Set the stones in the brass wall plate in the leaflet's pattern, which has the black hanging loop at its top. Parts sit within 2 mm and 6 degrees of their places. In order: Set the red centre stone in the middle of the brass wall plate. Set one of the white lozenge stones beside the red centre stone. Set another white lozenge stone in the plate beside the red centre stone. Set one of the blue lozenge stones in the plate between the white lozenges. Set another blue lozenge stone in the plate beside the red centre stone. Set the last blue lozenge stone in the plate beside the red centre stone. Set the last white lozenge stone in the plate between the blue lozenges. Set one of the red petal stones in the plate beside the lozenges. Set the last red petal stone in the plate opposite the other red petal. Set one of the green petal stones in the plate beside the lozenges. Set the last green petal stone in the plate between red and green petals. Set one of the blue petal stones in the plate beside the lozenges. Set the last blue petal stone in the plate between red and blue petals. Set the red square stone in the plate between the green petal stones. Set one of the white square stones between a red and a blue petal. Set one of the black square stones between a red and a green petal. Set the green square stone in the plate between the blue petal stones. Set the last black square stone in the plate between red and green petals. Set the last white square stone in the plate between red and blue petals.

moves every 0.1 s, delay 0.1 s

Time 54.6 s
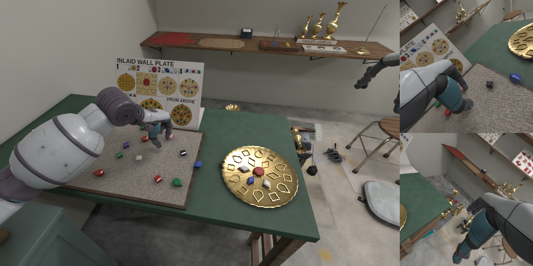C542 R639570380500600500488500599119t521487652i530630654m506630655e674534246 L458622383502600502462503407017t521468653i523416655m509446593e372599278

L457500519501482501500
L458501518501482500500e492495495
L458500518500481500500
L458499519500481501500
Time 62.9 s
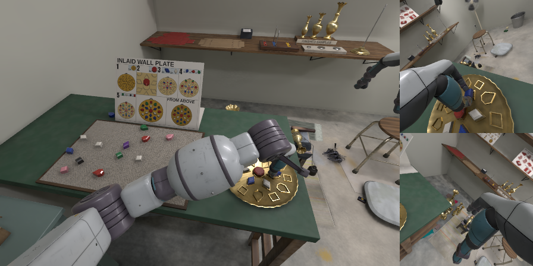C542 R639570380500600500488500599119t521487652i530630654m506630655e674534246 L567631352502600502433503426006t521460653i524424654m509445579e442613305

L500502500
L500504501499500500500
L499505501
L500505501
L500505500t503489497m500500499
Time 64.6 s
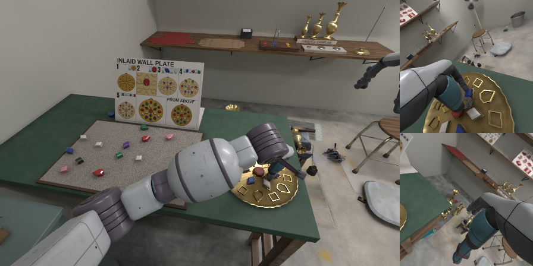C542 R639570380500600500488500599119t521487652i530630654m506630655e674534246 L567634352503600501433502426010t522463653i524421655m509445578e442614304

L500497500
L500494500m500500503
L500490500m500501505
L498487500t500501500i500499500m500502508
L490483501m500503506
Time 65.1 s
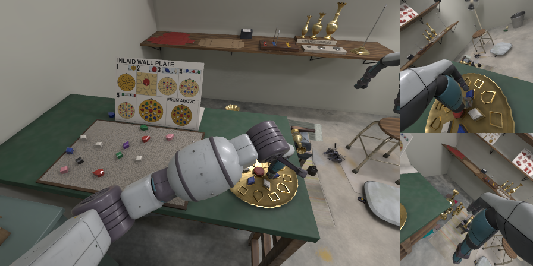C542 R639570380500600500488500599119t521487652i530630654m506630655e674534246 L567631352503600501433502426010t522463653i524421655m509445582e442613305

L478482503500498500500t500502500i499498500m500500508e482492504
L464483506500497500500t500504500i499496500
L453484507500496500500m500498505
L446490507499495500500
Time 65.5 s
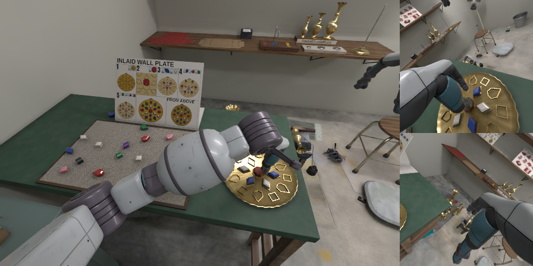C542 R639570380500600500488500599119t521487652i530630654m506630655e674534246 L555624354503600501435503424014t522466653i523418655m509446590e430610305

L443496508499495500500
L443500508500495501500m500500501e452498486
L443501508500495501500e452495485
L443501508500495501500
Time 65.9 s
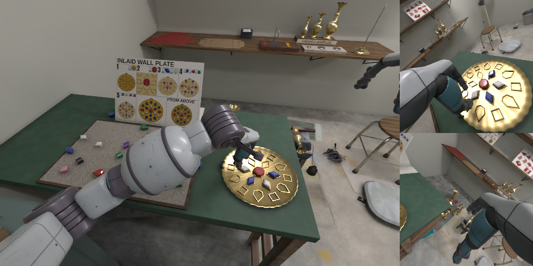C542 R639570380500600500488500599119t521487652i530630654m506630655e674534246 L532622357503600502441503420016t522467653i523416655m509446592e411610299

L442500508499495500500
L443500508499496500500
L443500509500495501500
L443501508500495501500e458490478
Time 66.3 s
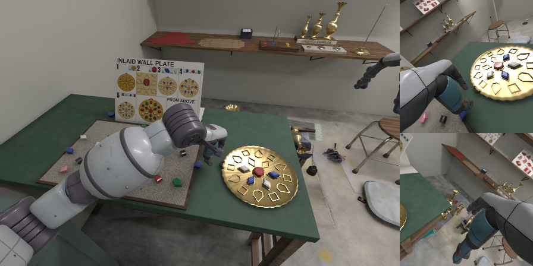C542 R639570380500600500488500599119t521487652i530630654m506630655e674534246 L507622360503600502446503416016t522467653i523416655m509446593e392608289

L443500508500495500500e458488476
L443500508500495500500
L443500508500495500500
L443501508500495501500
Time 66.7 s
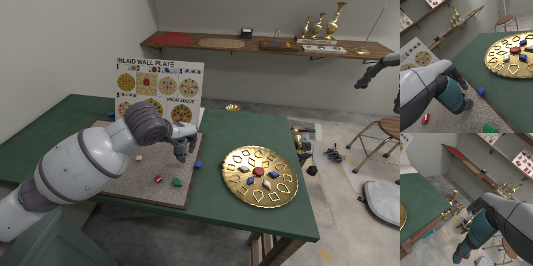C542 R639570380500600500488500599119t521487652i530630654m506630655e674534246 L480622363503600502454503411016t522467653i523416655m509446593e376603278

L442500508500495501500
L443499508500495500500
L443500508500495500500e470483473
L443500508500495500500e472481474
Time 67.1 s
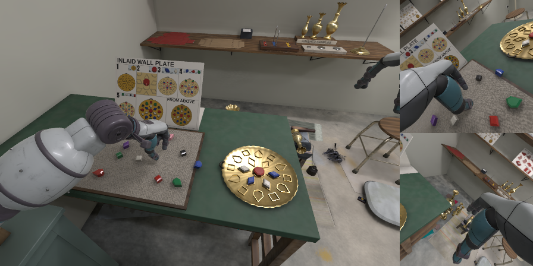C542 R639570380500600500488500599119t521487652i530630654m506630655e674534246 L459622366502600503459503409016t522467653i523416655m509446593e362597266

L442500508500495501500e474482475
L443501508500495501500e477483475
L443501508500495500500
L442499508500495500500
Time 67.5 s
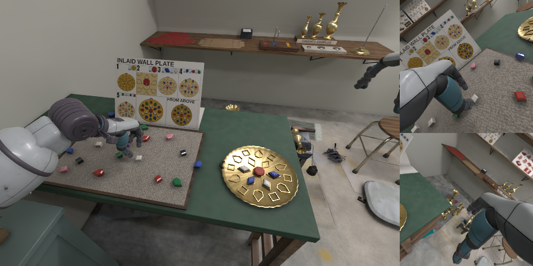C542 R639570380500600500488500599119t521487652i530630654m506630655e674534246 L434622370501600503466503406016t522467653i523416655m509446593e352590255

L442500508500495500500
L443500508500495500500
L443501508500495500500
L443500508500495501500
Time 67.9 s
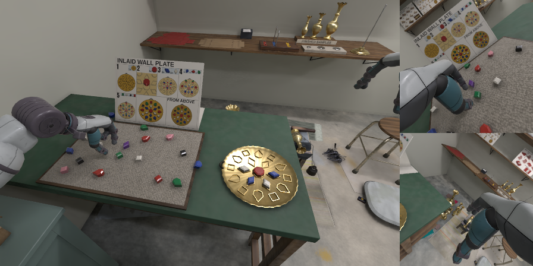C542 R639570380500600500488500599119t521487652i530630654m506630655e674534246 L410622373502600503473503404016t522467653i523416655m509446593e346584246

L443500508501495501500
L443502507501495501500e490486487
L444504507500495500500e492488489
L449507507500495500500e495492492
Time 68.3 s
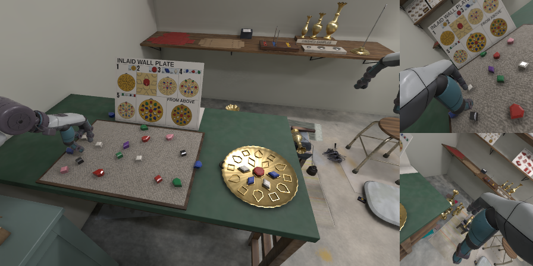C542 R639570380500600500488500599119t521487652i530630654m506630655e674534246 L385622376501600503480503402016t522467653i523416655m509446593e342578241

L458512506500496501500
L470513504500497501500
L480510503
L489505502
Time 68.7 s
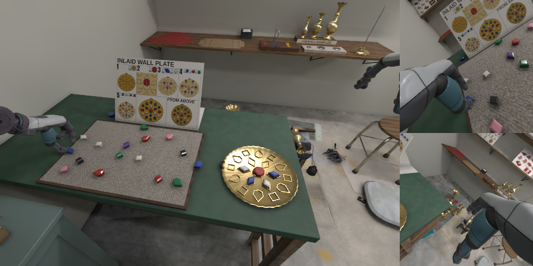C542 R639570380500600500488500599119t521487652i530630654m506630655e674534246 L369627378501600503485503401016t522467653i523416655m509446593e342578239

L495503501
L499501500
hold
hold
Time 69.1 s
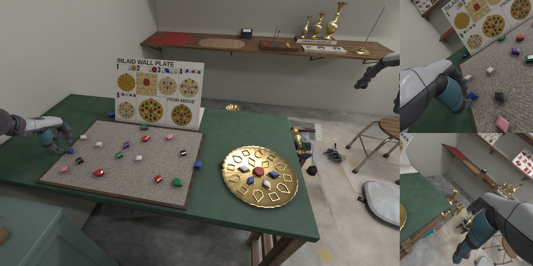C542 R639570380500600500488500599119t521487652i530630654m506630655e674534246 L367628378500600503485503401016t522467653i523416655m509446593e342578239

hold
L501503500500499500500
L502506500501499500500
L502510499
L501511499
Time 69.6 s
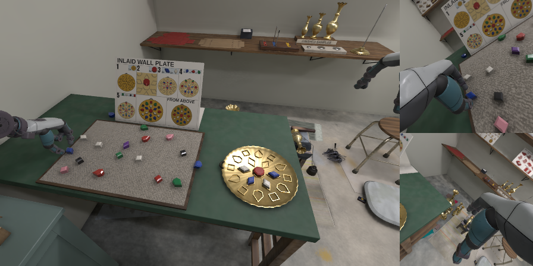C542 R639570380500600500488500599119t521487652i530630654m506630655e674534246 L368631378500600504486504401016t522467653i523416655m509446593e342579239

L500510500
L500507500t500499500i500502500
L500504500t500496500i501505500
L500502500
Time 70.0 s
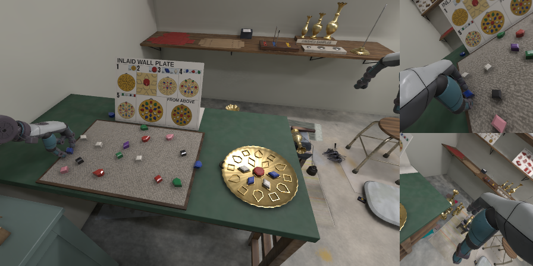C542 R639570380500600500488500599119t521487652i530630654m506630655e674534246 L368633378500600504486504401015t522467653i523418655m509446593e342580238

Li501505500
Lt500496500i500505500
Li500505500
Lt500496500i500505500
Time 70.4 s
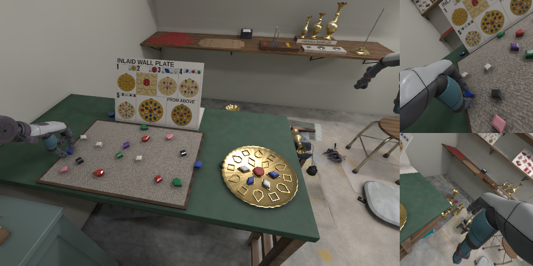C542 R639570380500600500488500599119t521487652i530630654m506630655e674534246 L368633378500600504486504401009t522464653i524424655m509446593e342580239

L500498501t499500500i500501500
L500494501t500496499i501504499m500500499
L500488500t501491498i502509497m500500496
L499485499t502488497i502512496
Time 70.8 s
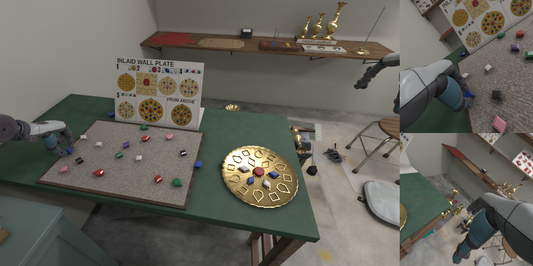C542 R639570380500600500488500599119t521487652i530630654m506630655e674534246 L368630378500600504486504401007t521463653i524426655m509446590e342579238

L500489499m500500496
L500496500t501488497m500500496
Lm500500496
Lm500500496
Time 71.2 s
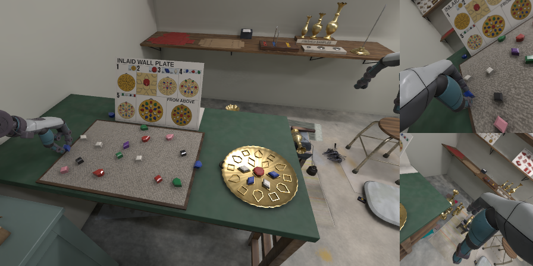C542 R639570380500600500488500599119t521487652i530630654m506630655e674534246 L367628378500600504486504401006t521462653i524426655m509445586e341578239

L502500500t502488497m500500496
L511495499500501500500
L522491499500502500500m500500496
L535493498500503500500
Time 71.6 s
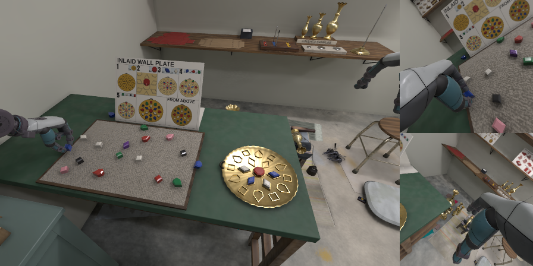C542 R639570380500600500488500599119t521487652i530630654m506630655e674534246 L374626378500600504484504401006t521462653i524426655m509445581e342578239

L546498498499503500500
L553500497499504500500m500499498e506508512
L555499497500505500500
L555499497500505500500
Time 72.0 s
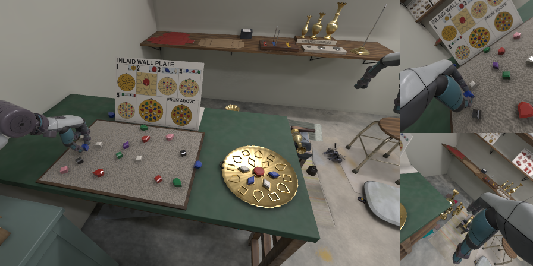C542 R639570380500600500488500599119t521487652i530630654m506630655e674534246 L393625377500600504479504402007t521462653i524426655m509444579e344582244

L556500497499505500500
L556500497499505500500
L556500497500505499500
L556500497500505499500
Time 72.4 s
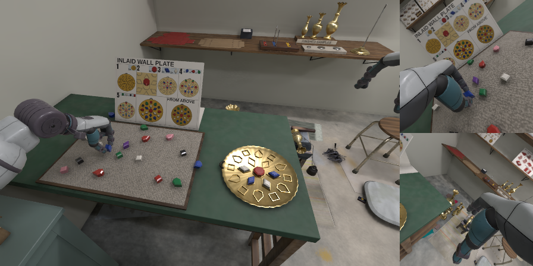C542 R639570380500600500488500599119t521487652i530630654m506630655e674534246 L417626375501600503472503404007t521462653i524426655m509444579e350589252

L556500497500505500500e518513524
L556500497500505500500
L556500497499505500500
L556500496499505500500
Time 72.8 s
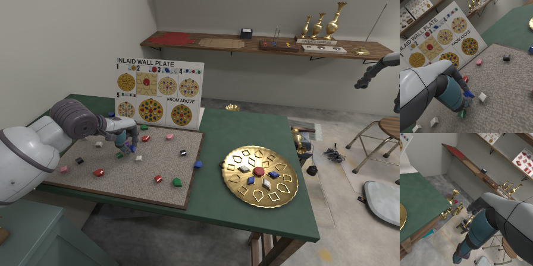C542 R639570380500600500488500599119t521487652i530630654m506630655e674534246 L444626374501600502464502407007t521462653i524426655m509444579e359595263

L556500497500504500500
L556500497500504500500
L556500496500505500500e528511527
L556500496500505500500e529509527
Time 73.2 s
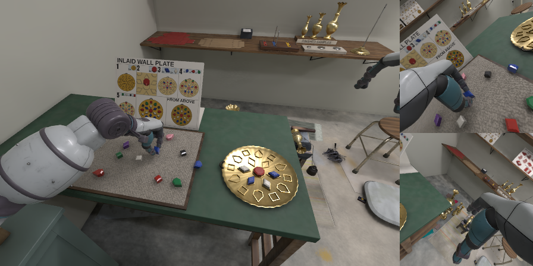C542 R639570380500600500488500599119t521487652i530630654m506630655e674534246 L464626373501600502459502409007t521462653i524426655m509444579e371601274

L556500497500505500500
L556500497500505500500
L556500496500505500500t503488497
L556499497500505499500
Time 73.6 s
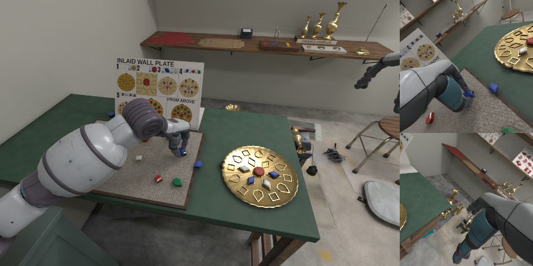C542 R639570380500600500488500599119t521487652i530630654m506630655e674535246 L488626372500600502452502412007t521462653i524426655m509444579e385606286

L556500497500505500500e538505524
L555500497500504500500e538504524
L556500496500504500500e540504522
L556501496500505500500e541504520
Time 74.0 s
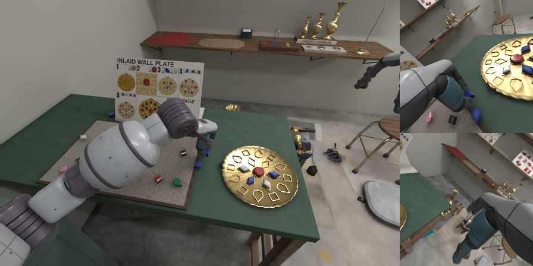C542 R639570380500600500488500599119t521487652i530630654m506630655e674535246 L515626371500600501446501416007t522462653i524426655m509444579e402608296

L556499496500505500500e542502519
L555500496500505500500e543501518
L555500497501505499500e542500516
L549504497501504499500
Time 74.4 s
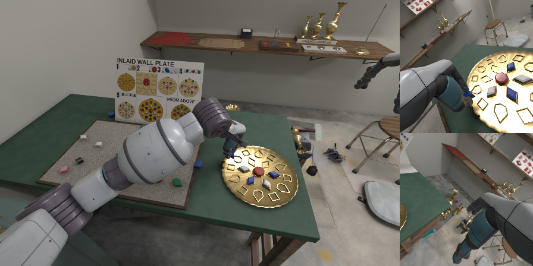C542 R639570380500600500488500599119t521487652i530630654m506630655e674535246 L536626370500600501441501420007t522462653i524426655m509444579e420608304

L541510497500503500500
L529511498500502500500
L520509499500502499500
L510506499
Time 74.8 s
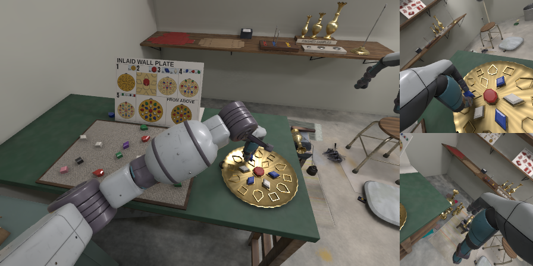C542 R639570380500600500488500599119t521487652i530630654m506630655e674534246 L550630369500600500437501422007t522462653i524426655m509444579e431609306

L504504499
hold
hold
hold
hold
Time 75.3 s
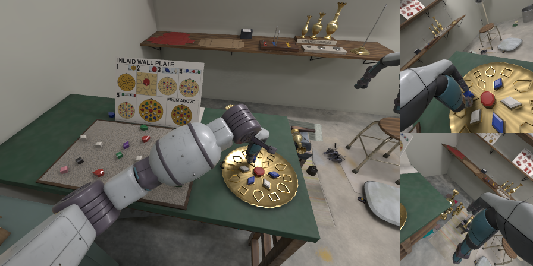C542 R639570380500600500488500599119t521487652i530630654m506630655e674534246 L551631369501600501437501422007t522462653i524426655m509444579e432610306

hold
L500501501500501500500
L500502501500502500500
L500504500
L500505500
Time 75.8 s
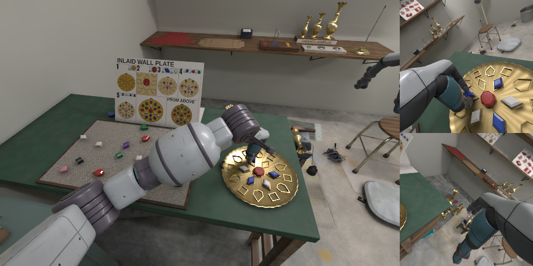C542 R639570380500600500488500599119t521487652i530630654m506630655e674534246 L551632369501600501436501423007t522462653i524426655m509444579e432610306

L500506500
L500504500
L500503500
Lt502491498i501508498
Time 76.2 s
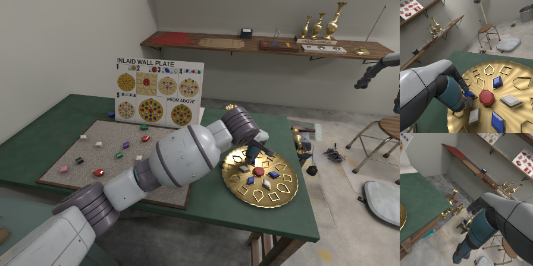C542 R639570380500600500488500599119t521487652i530630654m506630655e674534246 L551634369501600501436501423007t522462653i524426655m509444579e432611305

L499501500t500497499i500502499
L500502500t500501500i500499500
hold
Lt500501500i500499500
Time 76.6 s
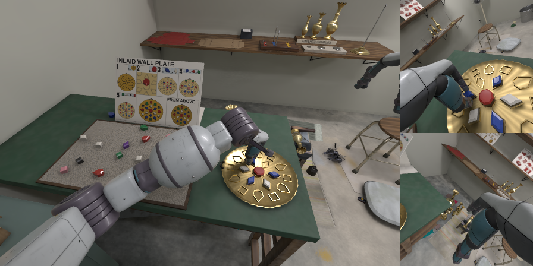C542 R639570380500600500488500599119t521487652i530630654m506630655e674534246 L551634369501600501436501423009t522464653i524425655m509444579e432611305

Lt500501500
Lt501502500i500498500
hold
Lt500501500
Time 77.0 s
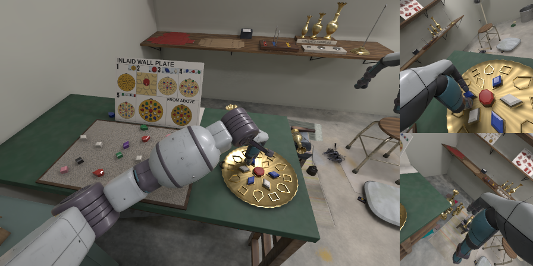C542 R639570380500600500488500599119t521487652i530630654m506630655e674534246 L551634369501600501436501423012t522466653i524423655m509444579e432611305

Lt499499500i499497500m500501506
Lm500500507
Lm499499509
L500497500m499501507
L500494500m500502505
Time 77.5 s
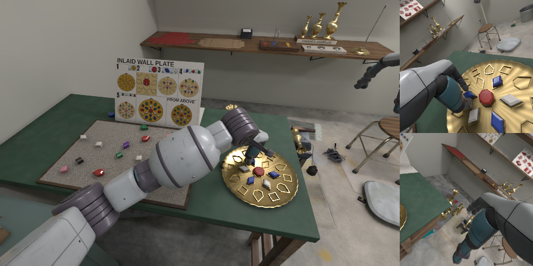C542 R639570380500600500488500599119t521487652i530630654m506630655e674534246 L551634369501600501436501423013t522465653i523420655m508445588e432611305

L500490500m500501504
L498487500
L490484501m500499502
L479482503500498500500t500501500i500498500
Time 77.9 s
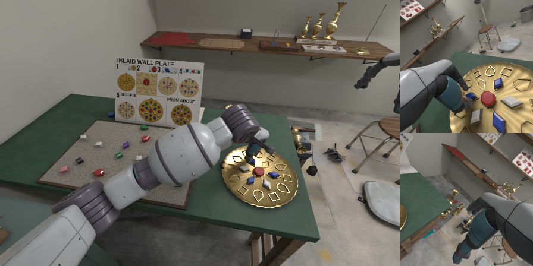C542 R639570380500600500488500599119t521487652i530630654m506630655e674534246 L550629369501600501436501423012t522465653i523420655m509446591e431609306

L465482506500495500500t500503500i500496500m500500501e474492500
L455484508500494500500m500500501e466492497
L449490509500494500500e462495491
L447496509499494500500e461498487
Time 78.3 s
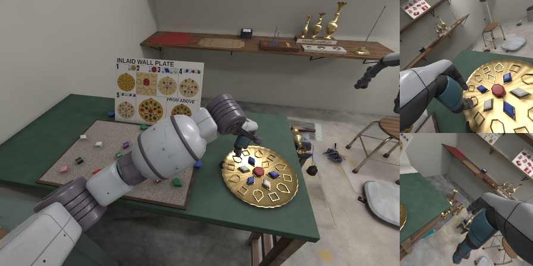C542 R639570380500600500488500599119t521487652i530630654m506630655e674534246 L534622371501600502441502419016t521467653i523416655m509446593e417606304

L446500509499494500500e461499485
L445501510500493500500e462499484
L446500509500493500500e463497483
L446500509500493500500
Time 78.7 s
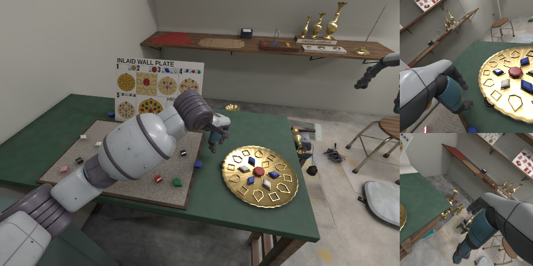C542 R639570380500600500488500599119t521487652i530630654m506630655e674534246 L511622375502600502449502414017t521468653i523416655m509445593e401606297

L446500509500493501500
L446500510500493501500
L446500510500494500500
L446501509500494500500
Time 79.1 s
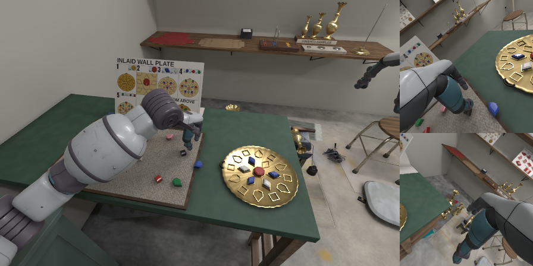C542 R639570380500600500488500599119t521487652i530630654m506630655e674534246 L485622379501600502459502409017t521468653i523416655m509445593e387604289

L445500509500493500500e469490480
L446500509500493500500e470489481
L445500509500493501500e472490480
L446501509500493501500e475491480
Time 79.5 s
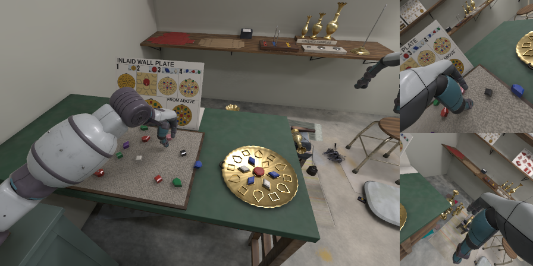C542 R639570380500600500488500599119t521487652i530630654m506630655e674534246 L465622382501600502467502406017t521468653i523416655m509445593e375600280

L446499510500493500500
L446500509500494500500
L445500509501494500500
L445500509500493500500
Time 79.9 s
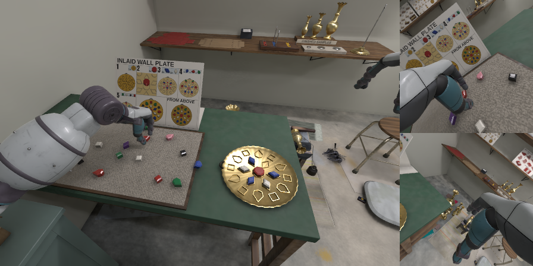C542 R639570380500600500488500599119t521487652i530630654m506630655e674534246 L442622386501600503476503403017t521468653i523416655m509445593e365596271

L446500509500493500500
L446499509501493501500e483488485
L446500508500493501500e483487485
L446500509500493500500
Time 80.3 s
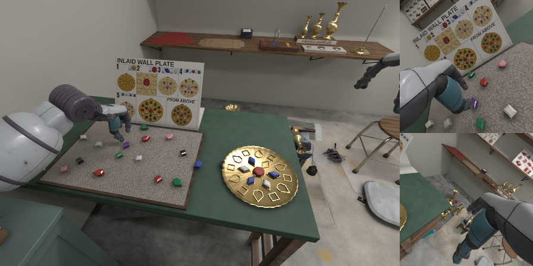C542 R639570380500600500488500599119t521487652i530630654m506630655e674534246 L419622390500600503486503401017t521468653i523416655m509445593e358592265

L446500509501493500500
L446501509501494501500
L446502509500494501500
L447504509500493500500
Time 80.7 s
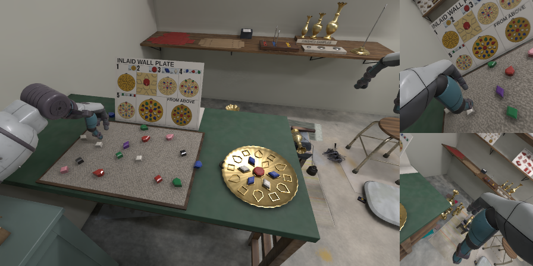C542 R639570380500600500488500599119t521487652i530630654m506630655e674534246 L396622393500600503496503400017t521468653i523416655m509445593e354588260

L453508508501494500500
L460512506501495501500
L470512504500496501500e497497496
L480510503500497501500
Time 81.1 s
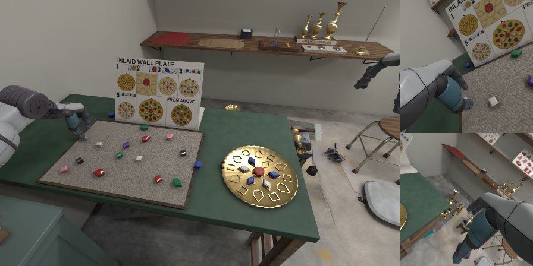C542 R639570380500600500488500599119t521487652i530630654m506630655e674534246 L377626396500600503504503400017t521468653i523416655m509445593e352587258

L490505502
L496504501
hold
L500500500
